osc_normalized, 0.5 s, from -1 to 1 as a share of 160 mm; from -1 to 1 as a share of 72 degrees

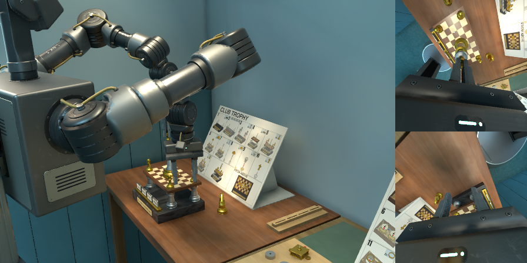R 430 -120 172, 0 0 -100, -84 54 0, 47. L 514 50 262, 0 0 -100, 57 -82 0, 5. Base. Camera -320 -974 674, 66 69 -30, 71 -70 -4

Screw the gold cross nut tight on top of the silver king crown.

[0.000, 0.000, 0.000, 0.000, 0.000, 0.000, 0.15, 0.001, -0.001, -0.001, 0.000, 0.000, -0.805, 1.00, 0.000, 0.000, 0.000]
